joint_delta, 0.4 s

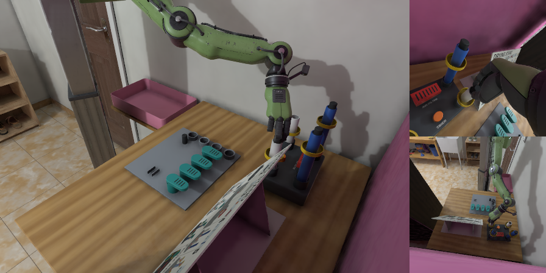R joints 32 47 39 -80 91, 400 -701 209, 2 -4 -100, -49 -87 3, 13, tips 15 32 124, 23 60 125, 6 60 125, -10 43 55. Torso joints 894. Base. Camera -30 -1159 662, 31 73 -61, 92 -39 0

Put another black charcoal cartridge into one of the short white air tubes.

R496498502501504487t501518494i498490496m499491496r499499500 B500500500
